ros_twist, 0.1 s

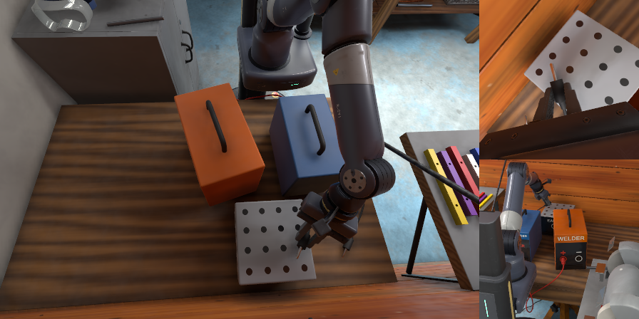R 734 -29 179, 37 -31 -88, -61 -79 2, 20. Base. Camera 752 -207 732, -40 7 -91, 11 99 3

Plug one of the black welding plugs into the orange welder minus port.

twist: {linear: {x: -0.034, y: -0.134, z: 0.014}, angular: {x: -0.10, y: -0.15, z: -0.12}}
gripper: {position: 0.000}
cmd_vel: {linear: {x: 0.000, y: 0.000}, angular: {z: 0.00}}
